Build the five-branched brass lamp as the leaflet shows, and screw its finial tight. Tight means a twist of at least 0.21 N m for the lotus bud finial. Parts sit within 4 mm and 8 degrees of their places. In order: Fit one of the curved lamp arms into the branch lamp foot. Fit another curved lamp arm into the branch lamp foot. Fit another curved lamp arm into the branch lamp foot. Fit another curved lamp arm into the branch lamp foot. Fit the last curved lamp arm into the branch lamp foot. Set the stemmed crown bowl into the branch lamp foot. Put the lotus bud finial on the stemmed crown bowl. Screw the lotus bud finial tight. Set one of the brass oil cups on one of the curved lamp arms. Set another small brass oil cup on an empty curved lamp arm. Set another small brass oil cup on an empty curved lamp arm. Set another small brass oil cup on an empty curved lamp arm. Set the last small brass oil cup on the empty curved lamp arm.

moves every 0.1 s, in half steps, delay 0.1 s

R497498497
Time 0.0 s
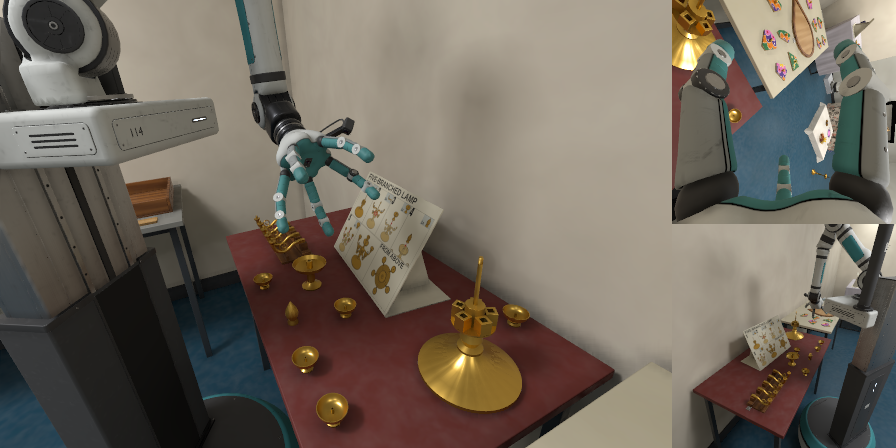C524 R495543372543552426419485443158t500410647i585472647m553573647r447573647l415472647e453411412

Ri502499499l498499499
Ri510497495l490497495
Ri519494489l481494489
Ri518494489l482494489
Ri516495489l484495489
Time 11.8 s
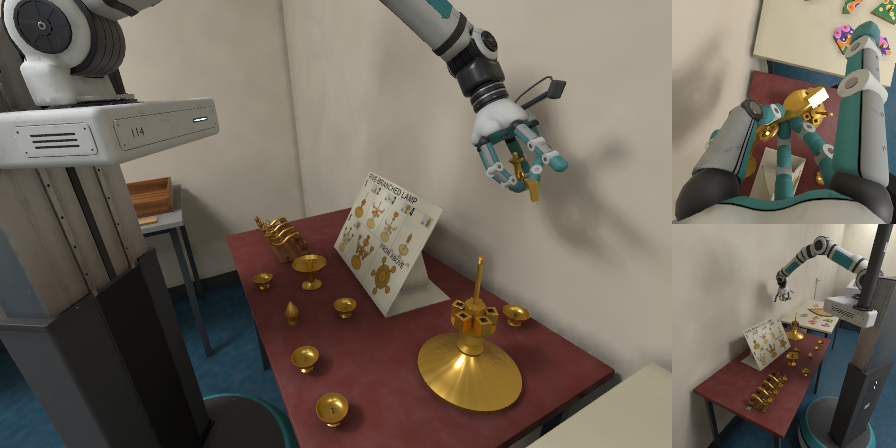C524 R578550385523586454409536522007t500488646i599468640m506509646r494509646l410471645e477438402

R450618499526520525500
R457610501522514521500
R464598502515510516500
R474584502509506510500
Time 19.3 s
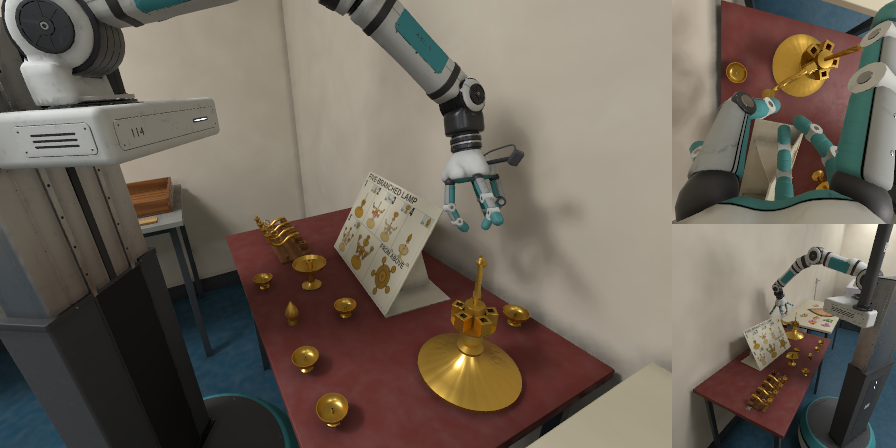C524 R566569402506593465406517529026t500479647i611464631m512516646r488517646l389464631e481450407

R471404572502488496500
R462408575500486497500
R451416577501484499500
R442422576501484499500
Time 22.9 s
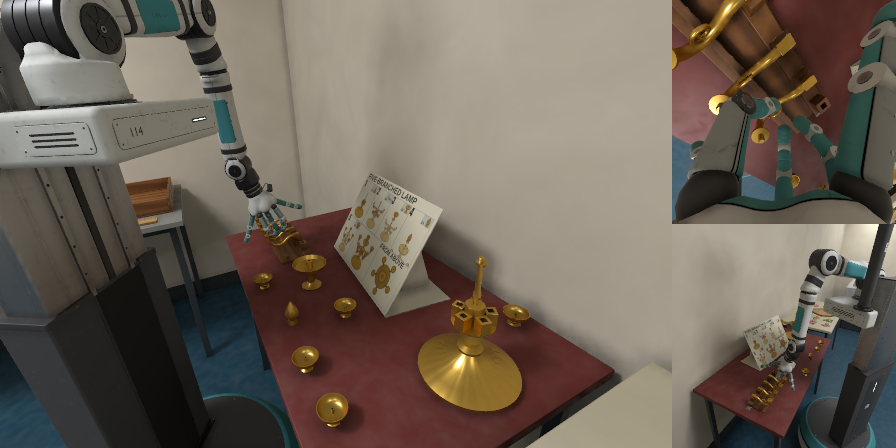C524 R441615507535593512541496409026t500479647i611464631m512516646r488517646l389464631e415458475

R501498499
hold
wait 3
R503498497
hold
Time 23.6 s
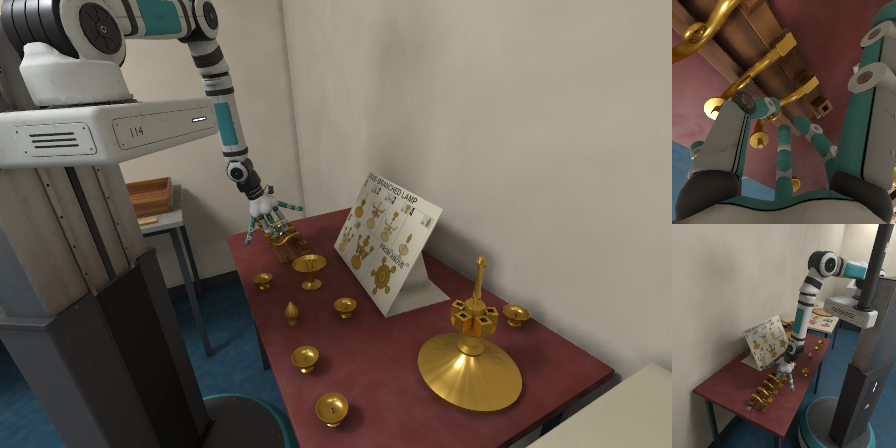C524 R441616507534593512541497409026t500479647i611464631m512516646r488517646l389464631e415459475

hold
hold
R504510499
R508520500
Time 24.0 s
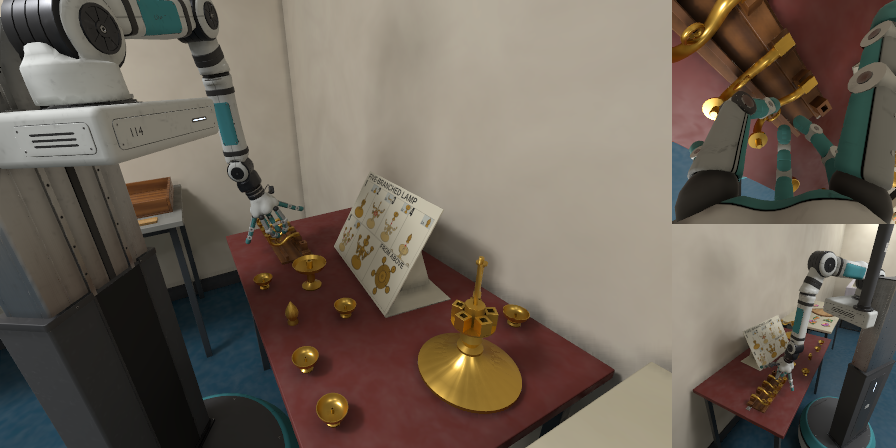C524 R442616507534593512541497409026t500479647i611464631m512516646r488517646l389464631e415459475

R511530501
R514534501
R513530502
R510520502
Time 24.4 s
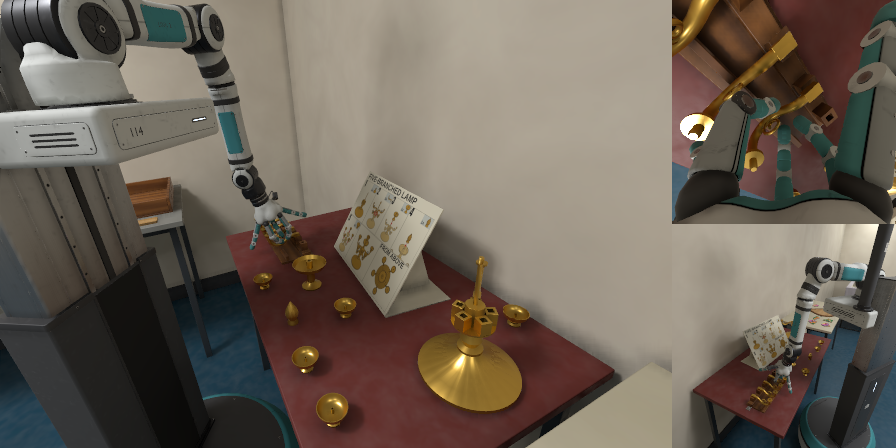C524 R445623508534593512541496409026t500479647i611464631m512516646r488517646l389464631e417465476

R504510499
hold
R500500497
hold
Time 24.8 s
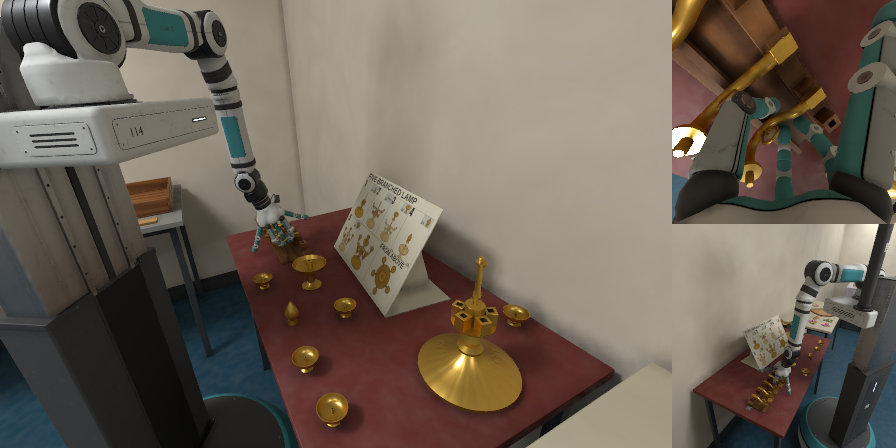C524 R445626508534593512541497409026t500479647i611464631m512516646r488517646l389464631e418468476

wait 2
Rt500504500i502499498m499498501r501498501l498500498
Rt500505500m498497501r502497501
Rt500505500m497496500r503496500
Rt500505500m496495500r504495500l498499498
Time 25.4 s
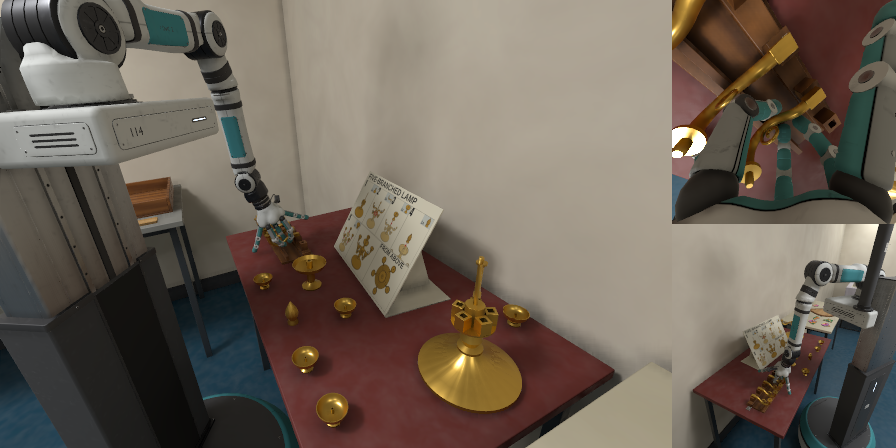C524 R445626508534593512541497409020t500483647i612464630m511515647r489515647l390464631e418468476

Rt500505500m496495500r504495500
Rt500505500m497495500r503495500
Rt500500499r504494499
Rt500506496i500500499m496495496r504494496
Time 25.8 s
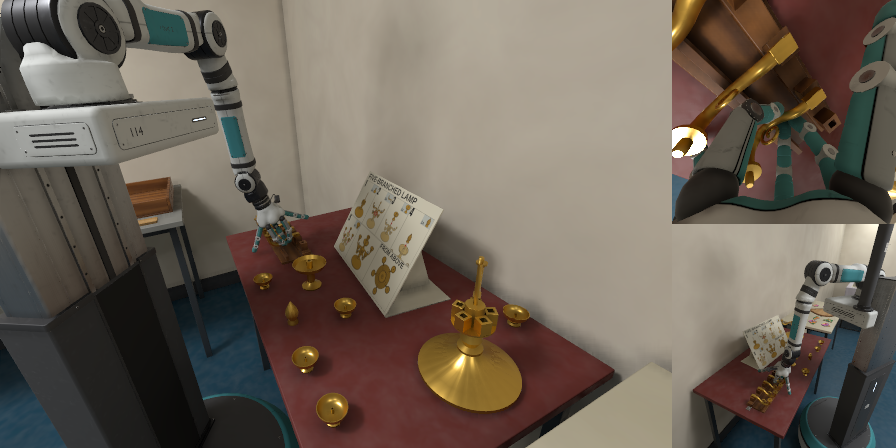C524 R445626508534593512541497409011t500486648i612464630m508511648r492511648l389464631e418468476

Rt500517489i498500502m491487490r509487490l501501501
Rt500526482i495501504m486482484r513482484l504502504
Rt500527480i494502505m486481484r514481483l507502506
Ri494502505r513481484l507502505
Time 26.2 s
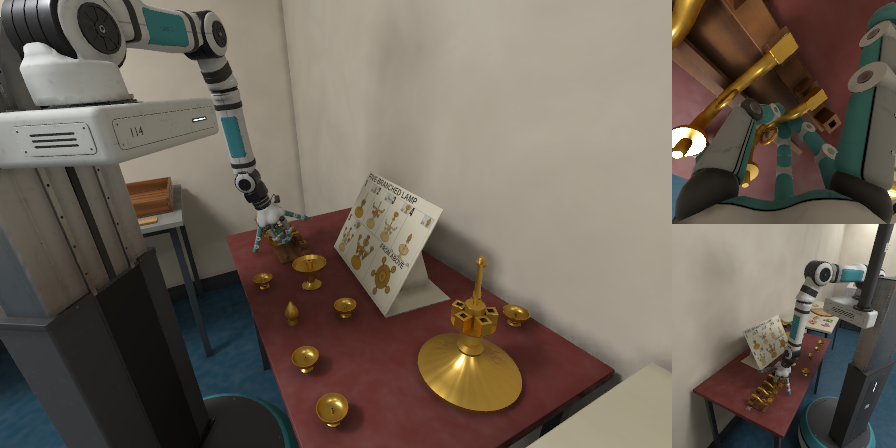C524 R445626508534593512541497409007t500488646i608465634m506509646r494509646l392465634e418468476

Rt500526481i494502505l506502505
Ri494502504l504501503
Ri496501503m487481485l505502504
R500490497l503501502
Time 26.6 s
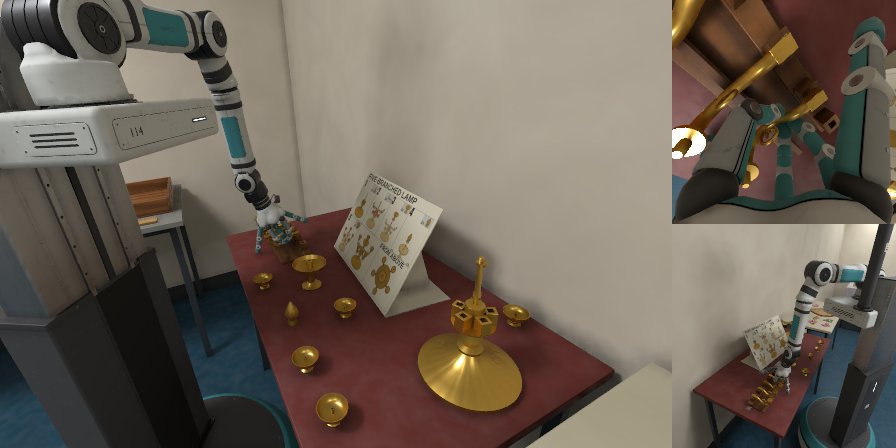C524 R446626508534593512541497409007t500488646i600467640m506509646r494509646l398467639e418468476

R500476497i497501502l501500501
R499456496i499500500m488481485r512480484
R499436490500502500500
R498418474500508500500i499501501
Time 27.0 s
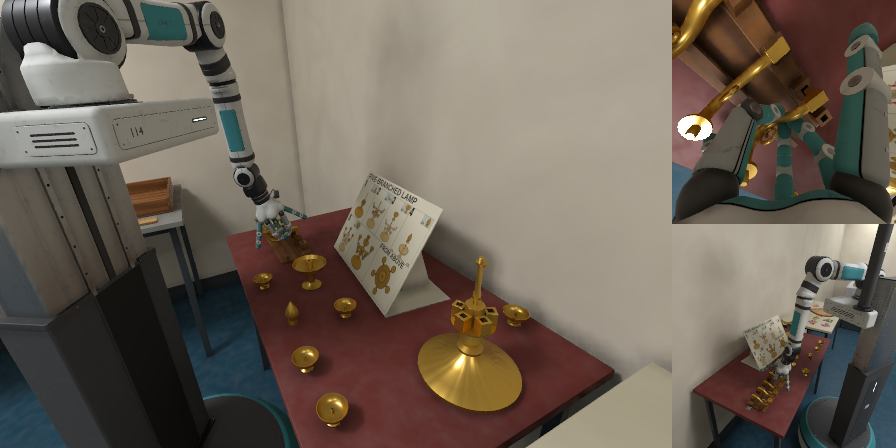C524 R445619508534593512541497409007t500488646i598468641m506509646r494509646l401468641e418464475

R498406453500518500500i496502503
R498402435500534500500
R502404422499552501500i500500499
R507408415499566501500
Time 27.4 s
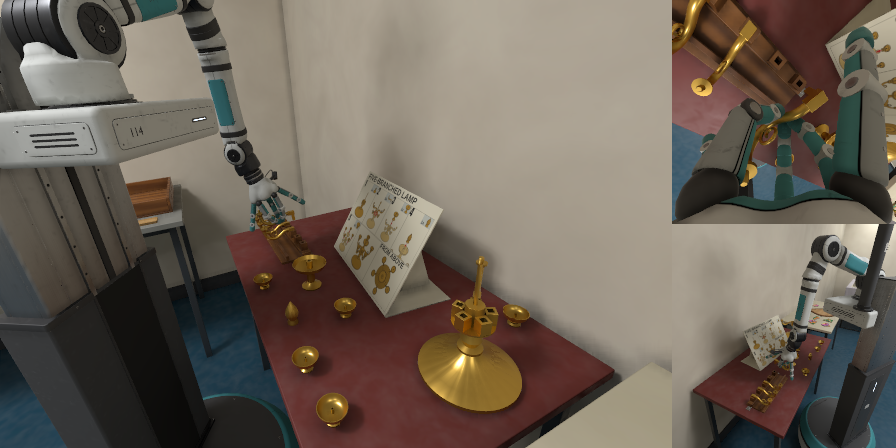C524 R445599497536593506523497403007t500488646i595469643m506509646r494509646l400467640e417444470

R510414413499574501500i500500499
R514422412500578503500i496501502
R520426412500580503500i494502503
R524428408499580501500i494502503r511480484
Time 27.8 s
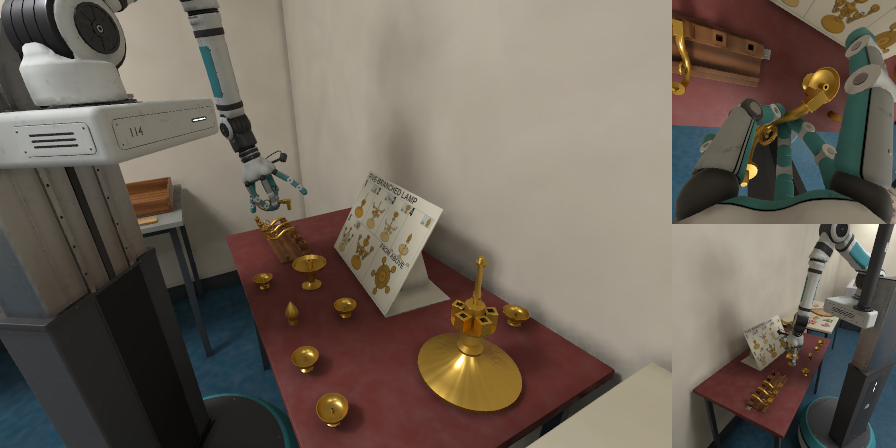C524 R447581478532594487468498405007t500488646i594470643m506509646r494509646l400467640e419426460

R529432407499580501500
R533436405500580503500
R537440404501580501500
R543446402500578500500
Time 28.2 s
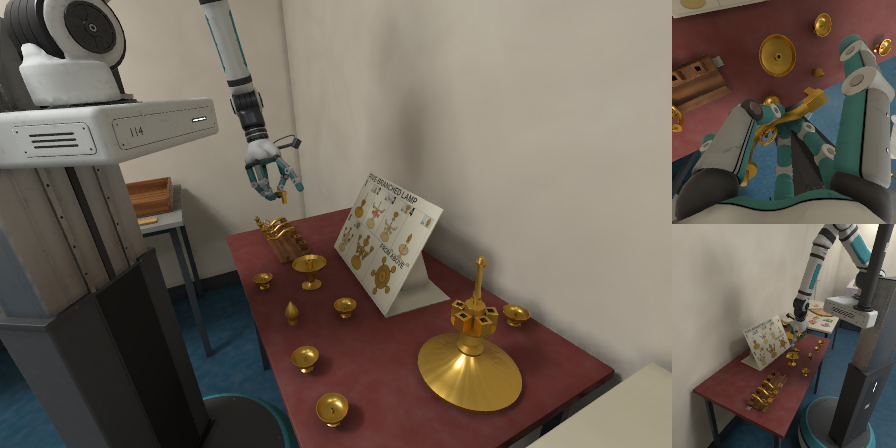C524 R453567458518595473420498440007t500488646i590471645m506509646r494509646l400467640e425413445

R547450400500578500500
R552454402500580500500
R556460401500578500500
R560466402500578500500
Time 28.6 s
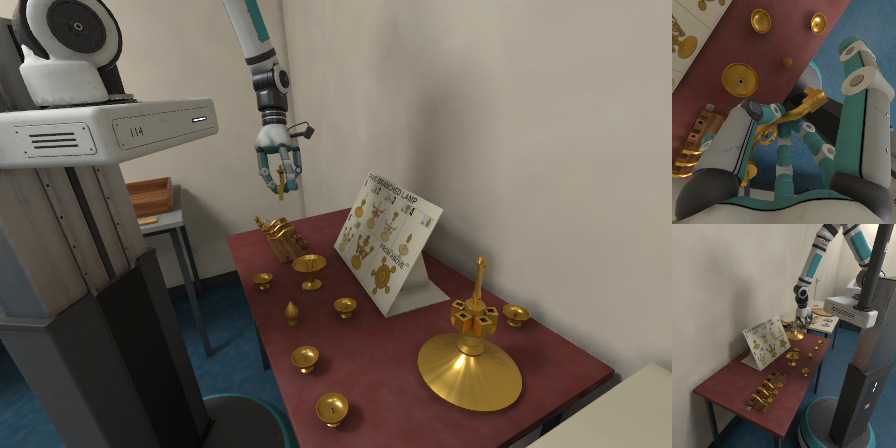C524 R463556436500595469400498495007t500488646i590471645m506509646r494509646l400467640e433404428

R564472404500578500500
R569476403500578500500m489480485
R571482403499578499500
R576490405499578499500
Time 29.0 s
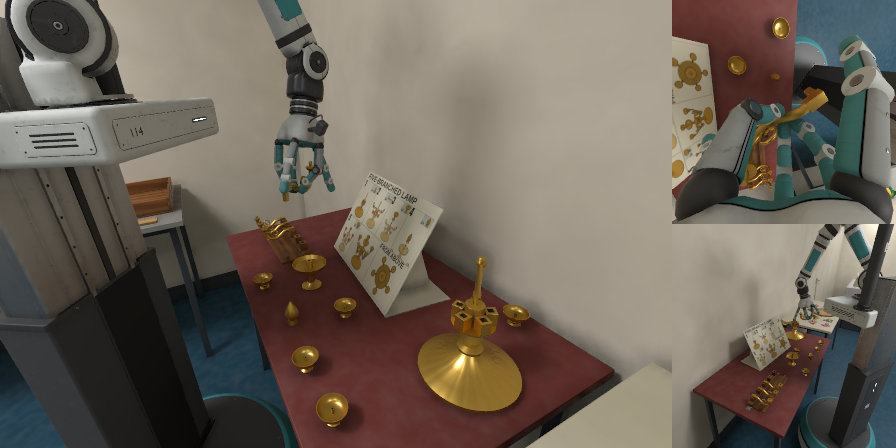C524 R477551415482595475414497551007t500488646i589471645m506509646r494509646l400467640e441402412

R578496408500578497500
R579500412500578497500
R581506413499578499500
R582512415499576499500
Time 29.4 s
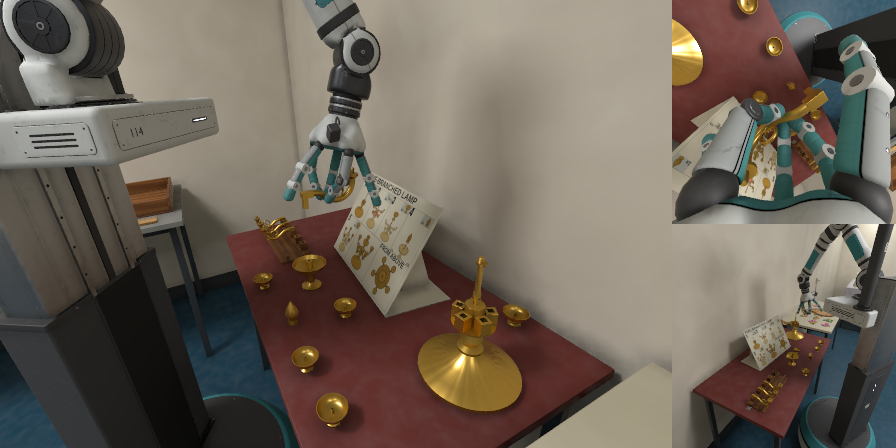C524 R494551396472595490458497591007t500488646i589471645m506509646r494509646l400467640e452406397

R583516419499576496500
R583522422499576496500
R583526425499576499500m490480485r511479484
R586532428499576499500
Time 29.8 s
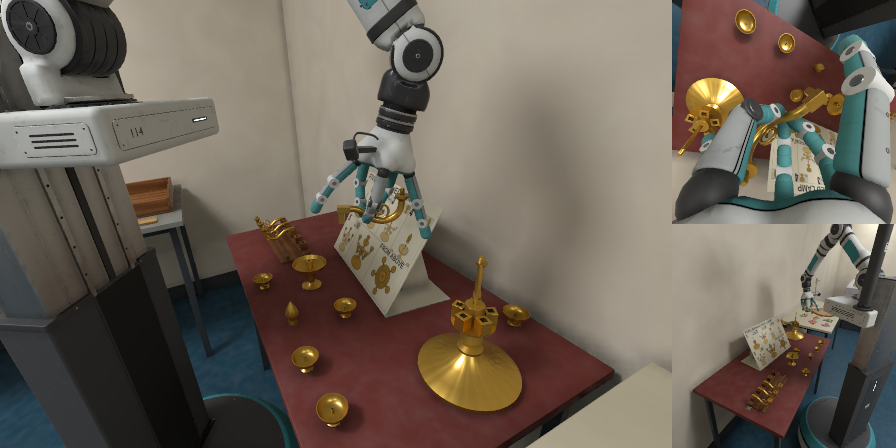C524 R513555379471596507516498599007t500488646i589471645m506509646r494509646l400467640e463416384

R587536432497578497500
R585540436497578497500
R585544439497576497500
R585550445497574497500
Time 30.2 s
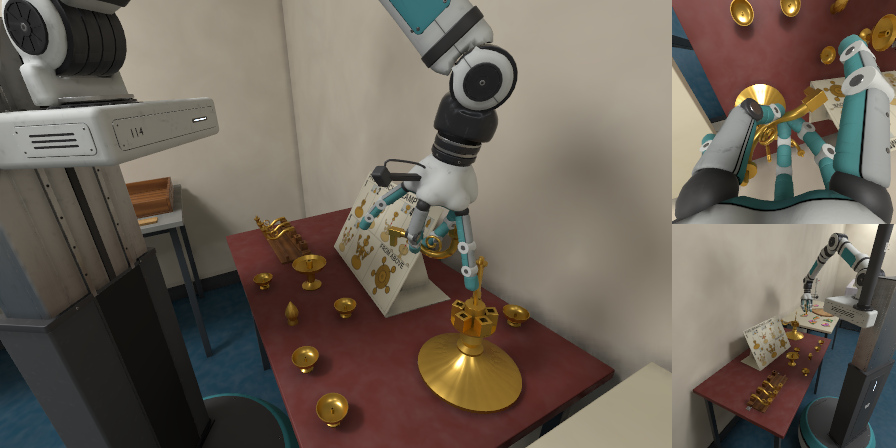C524 R532564364480596520569499573007t500488646i589471645m506509646r494509646l400467640e472431372

R586556449499572496500
R582560453499562496500
R573560461497546497500
R560556470497530497500
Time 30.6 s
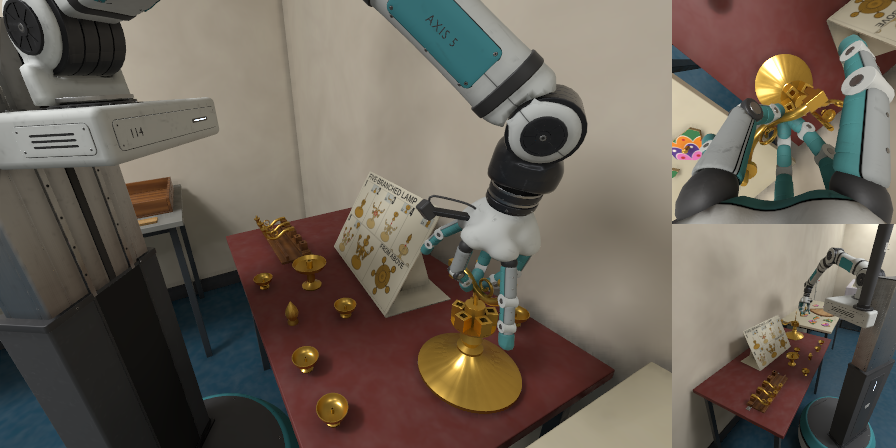C524 R551577353492596526595499531007t500488646i589471645m506509646r494509646l400467640e479451363

R545554481499516499500
R530548489499508499500
R516542494
R506528497t500525482r510478483
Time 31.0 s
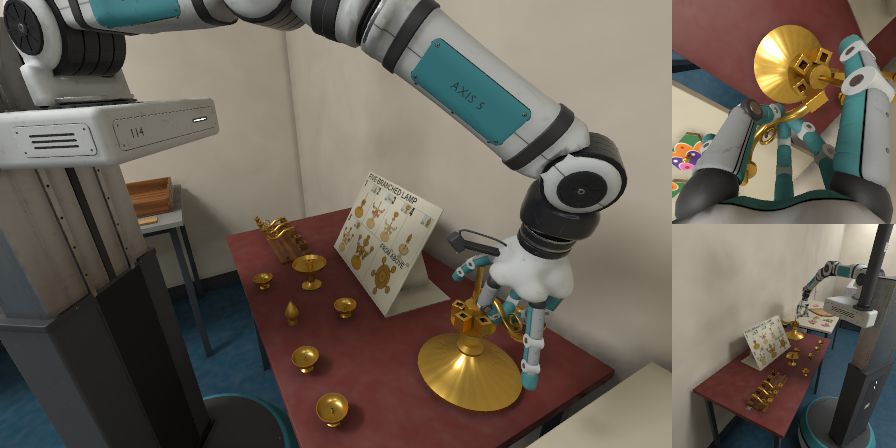C524 R560589349495596526598500519007t500488646i589471645m506509646r494509646l400467640e482472361

R500514500500500497500
hold
hold
R499496501499500499500
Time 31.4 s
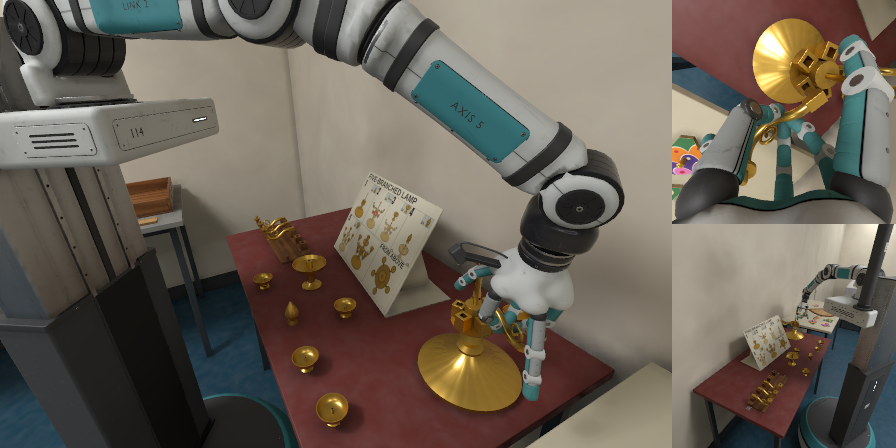C524 R561592349496596527598499519007t500488646i589471645m506509646r494509646l400467640e482477360

hold
hold
R496504501496500498500
R496510504493500498500
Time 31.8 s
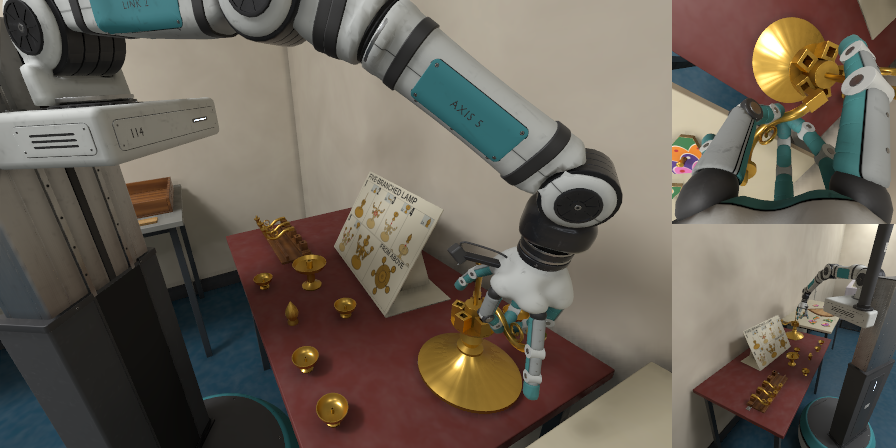C524 R561593349497597526598498519007t500488646i589471645m506509646r494509646l400467640e482476361

R497510503
R499508501
R497506500
R497504500
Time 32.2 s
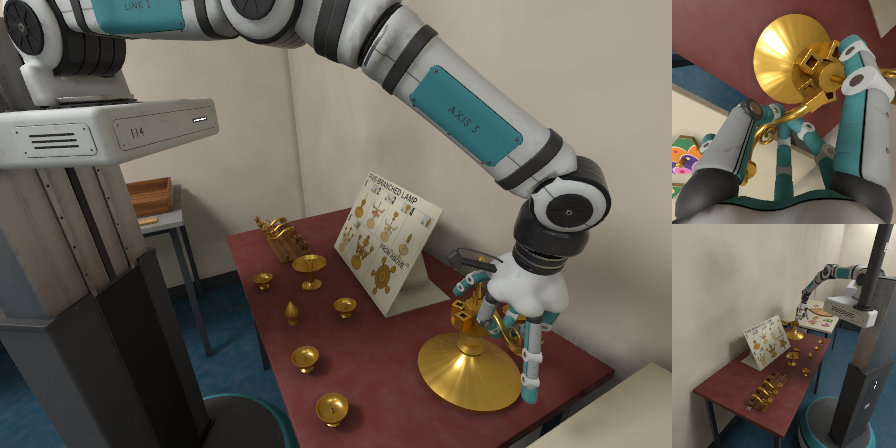C524 R561595349497597523598499519007t500488646i589471645m506509646r494509646l400467640e482477362

R499500501m491480486
R497498503
R497498503
R497498503
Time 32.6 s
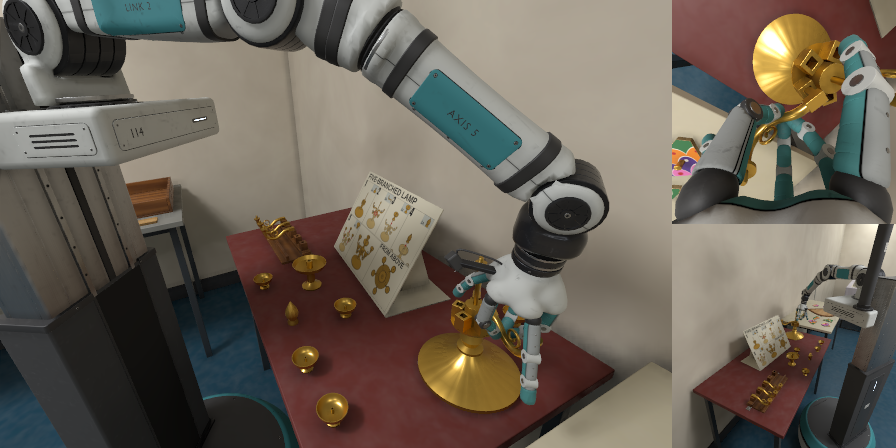C524 R561596350497597523598499519007t500488646i589471645m506508646r494509646l400467640e482478362

R497502500
R497504500
R497502500
hold
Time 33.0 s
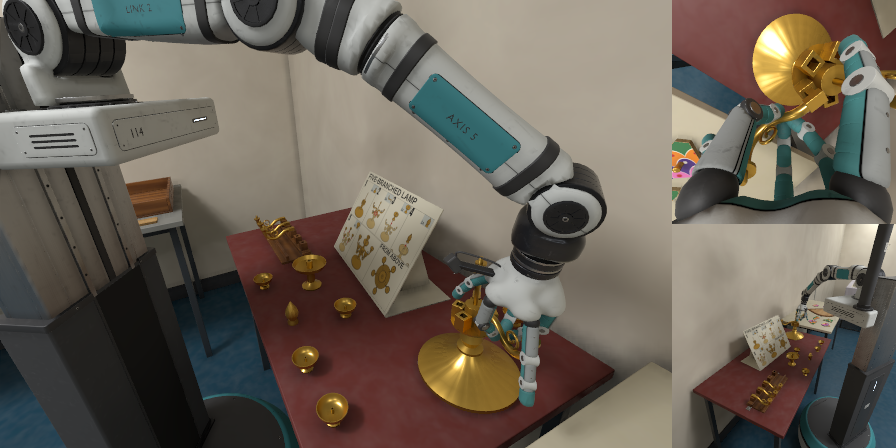C524 R561597350497597523598499519007t500488646i589471645m506508646r494509646l400467640e482478362

hold
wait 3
R496496501
hold
hold
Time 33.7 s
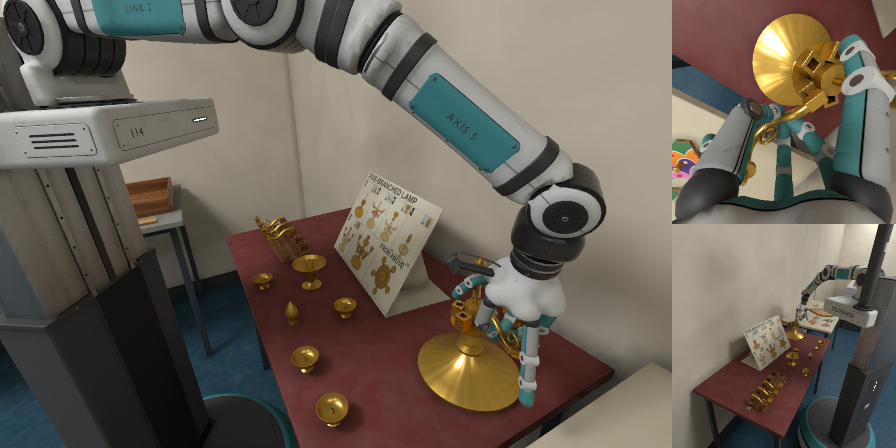C524 R560597350497597523598499519007t500488646i589471645m506508646r494509646l400467640e482478362

hold
R496502501
R496506501
R497508500
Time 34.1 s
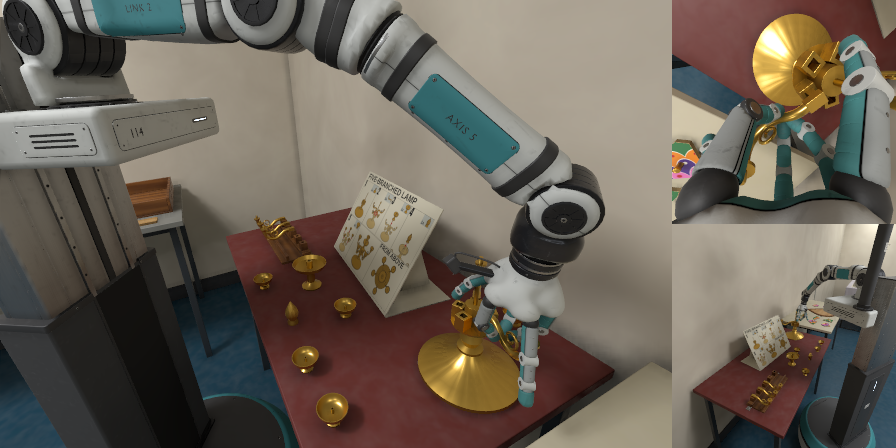C524 R560598350497597523598498519006t500488646i589471645m506508646r493509646l400467640e482478362

R497508500501498499500
R497508500
R496506501t500526481m492480486r509478483
R497502500501500501500
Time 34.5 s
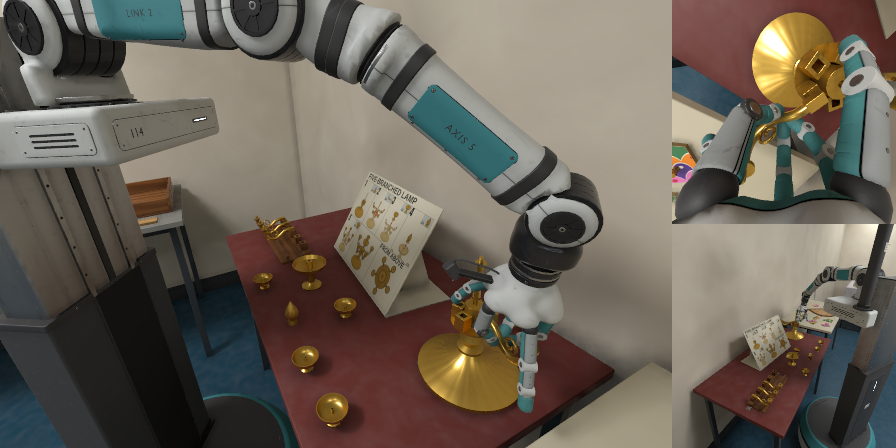C524 R560600350497597524598498520006t500488646i589471645m506508646r493509646l400467640e482481362

R497500500
hold
hold
R497498500t500520487m493486490r508484488
Rt500507496m498495497r503494496
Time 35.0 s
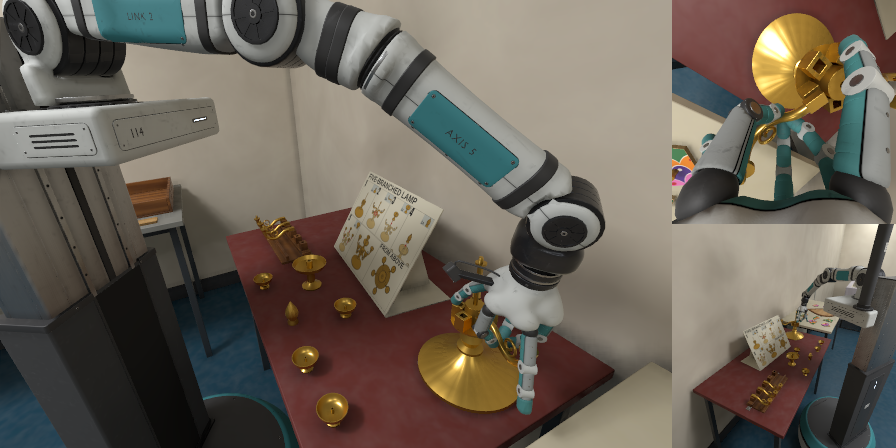C524 R560601350497597525598499520007t500488646i589471645m506508646r493508646l400467640e482483362

Rt500499500m501500500r499500500
Rm501500500
Rm501500500r500500499
Rt500500499m501500499r500500499
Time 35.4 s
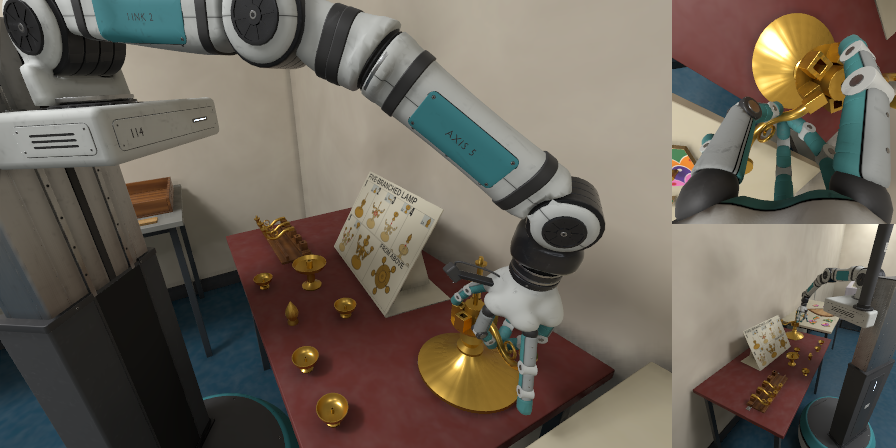C524 R560601350497597525598499520011t500485647i589471645m507510647r492510647l400467640e482483362

Rt500498499m502502499r499502499
Rt500493499i508497496m505506499r495507499l496499497
Rt500493500i513496492m506507500r495507500l493498495
Rt500496501i513496492m504505501r497505501l493498494
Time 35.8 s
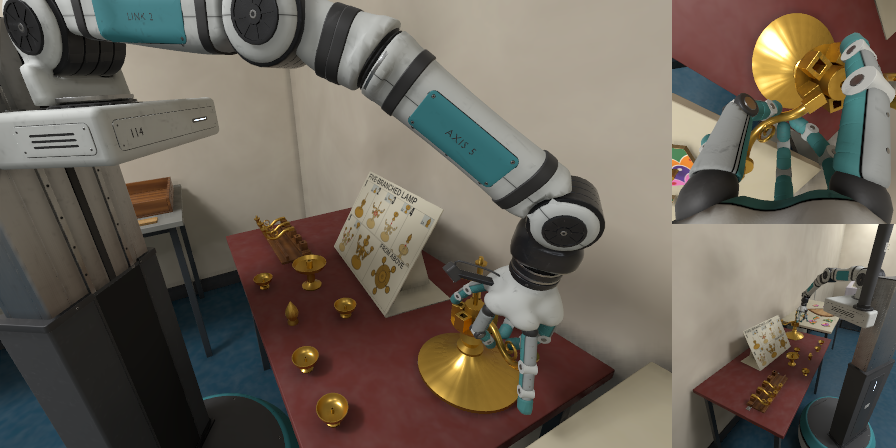C524 R560601350497597524598499520019t500481646i593470643m510514645r490513645l399467639e482483362

Ri513496491l493498494
Ri510497493l493498494
Ri508497494l494498495
Ri505498495
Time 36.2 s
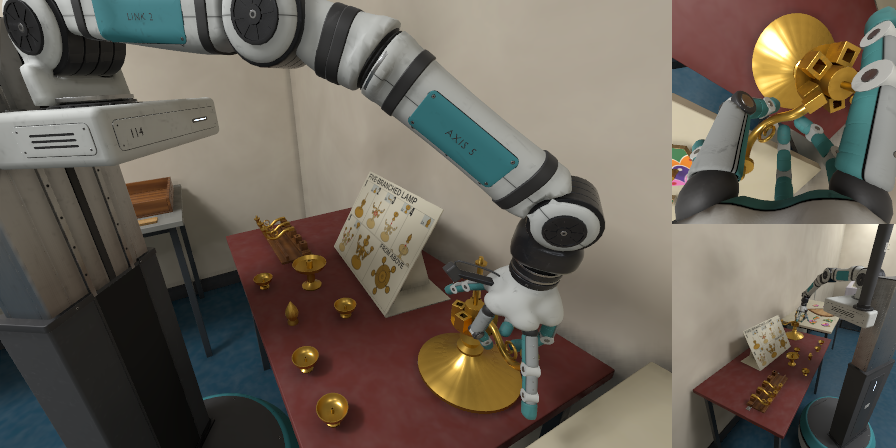C524 R560601350497597524598499520027t500478647i609465633m513517646r488517647l390464632e482483362

hold
R497496500
R497484497
R499470493i502499498
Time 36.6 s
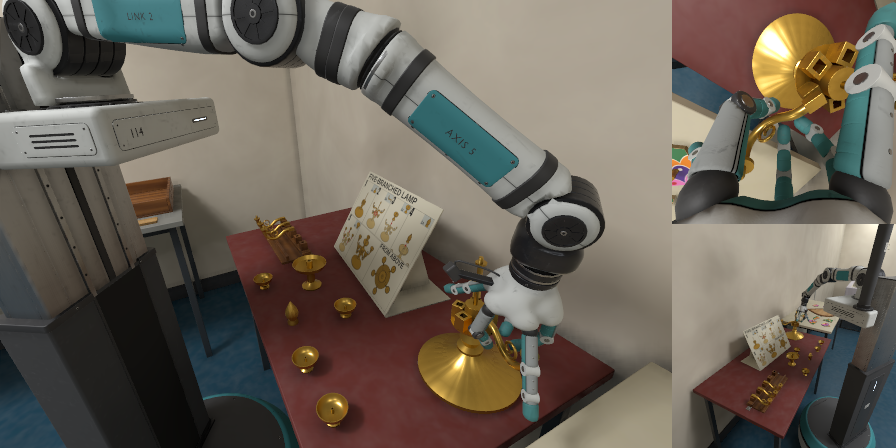C524 R560600350496597524598499520027t500478647i609465633m513517646r488517647l388464630e482483362

R499448487l500500499
R496430487501496499500i505499496
R490408495501484499500i503499498l499500499
R478398509501468501500i504499496l498499498
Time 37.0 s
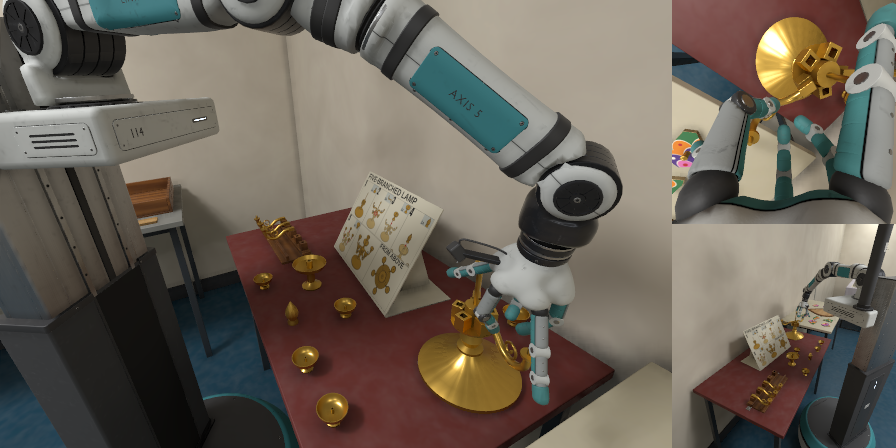C524 R560588348497597525597498522027t500478647i609465632m513517646r488517647l390464632e482473360

R464398532500446503500l498499498
R451408556501428504500l496499496
R443424574501416504500
R438440583501410504500
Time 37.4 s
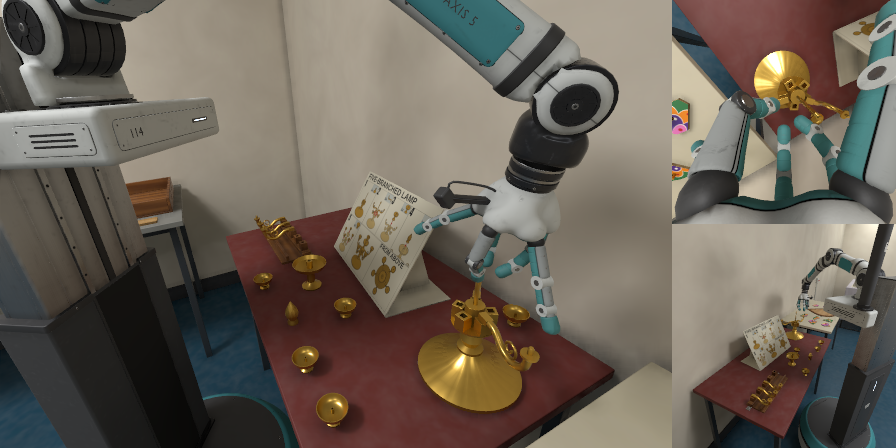C524 R552567356485597521579498562027t500478647i612464629m513517646r488517647l390464631e480452365

R435456592500410506500
R433470596500410506500
R430480598498410504500
R430486598498410504500
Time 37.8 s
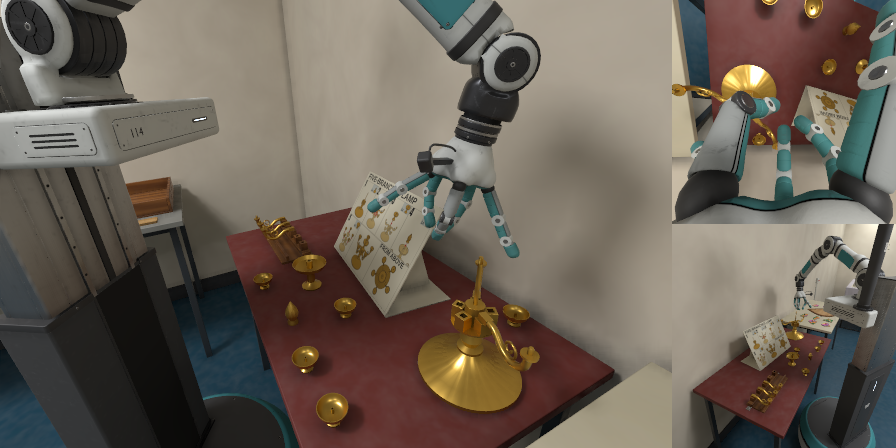C524 R538559376473596506522500598027t500478647i612464629m513517646r488517647l389464631e476436379

R430492598498410504500
R431498597497412503500
R430504596497412503500
R429508597497412503500
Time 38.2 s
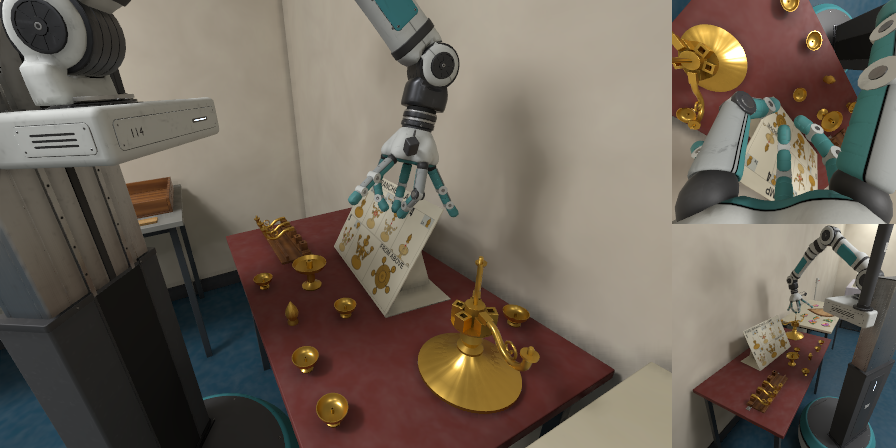C524 R523558397475595485455502589027t500478647i612464629m513517646r488517647l389464631e470425396

R430510596496412501500
R430514596497412500500
R430518596497412500500
R430522593497412500500
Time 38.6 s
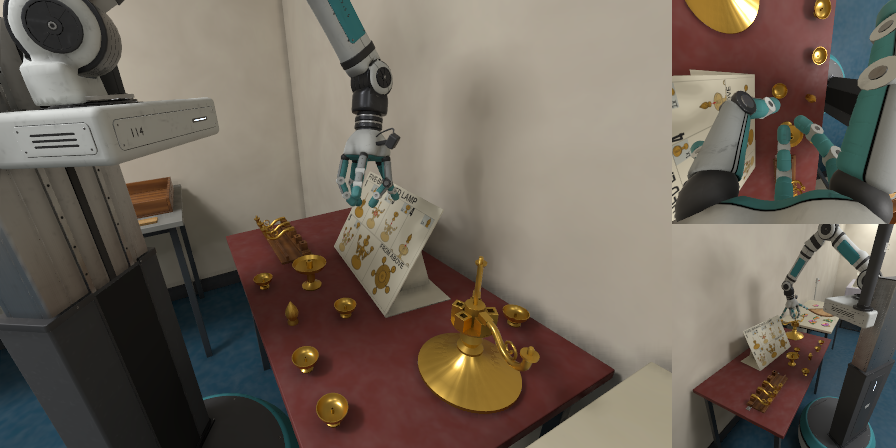C524 R509561419490595469409504541027t500478647i612464629m513517646r488517647l389464631e462419413

R432524592499412499500
R432526592499412499500
R432528592499414499500
R432532589500414497500
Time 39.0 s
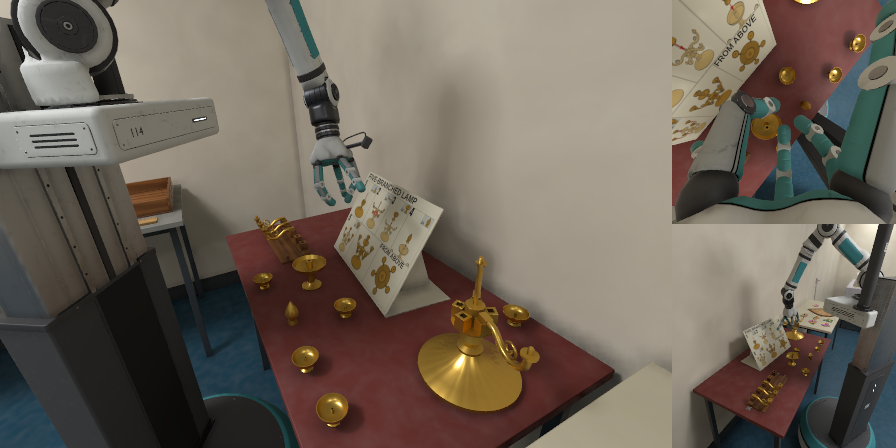C524 R495567440513594467404505474027t500478647i612464629m513517646r488517647l389464631e452418429

R433534587500412497500
R435536586500412497500
R441534581501418499500
R445534574501424499500
